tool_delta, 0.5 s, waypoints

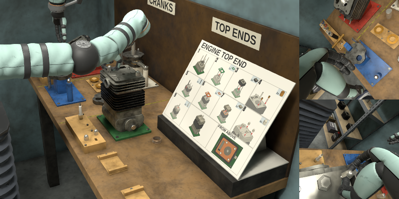R -130 484 1214, 0 100 -1, -91 0 42, 4, tips 15 27 90, 15 49 92, 6 38 53. L -329 430 1403, 19 91 -38, 42 -42 -80, 32, tips 13 -16 105, 20 -61 105, 5 -62 105. Base. Camera 1477, 1 44 90, 100 -2 0

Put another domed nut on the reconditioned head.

R501497501500500570496t500508497i502491495m500500500 L500500500500500500501t500500500i500500500m500500500 B500500500
